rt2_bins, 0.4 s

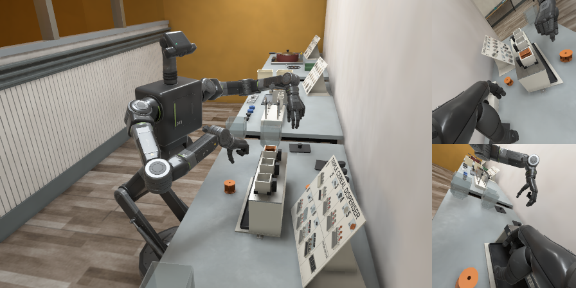R 330 55 182, -8 25 -97, 23 95 22, 30, tips 15 16 124, 15 77 126, 6 43 74, -10 41 66, -21 39 59. L 438 403 252, 0 -2 -100, -64 77 -1, 79, tips 15 0 124, 23 -94 126, 6 -94 126, -9 -40 67, -22 -39 60. Base. Camera 1033 -1081 831, -54 74 -40, 82 57 -4

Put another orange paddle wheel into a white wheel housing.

0 126 114 103 132 178 103 176 128 128 128 128 128 128 128 128 128 128 128 128 128 128 128 128 128 128 128 128 128 44 128 128 128 128 128 128 128 128 128 128 128 128 128 128 128 128 128 128
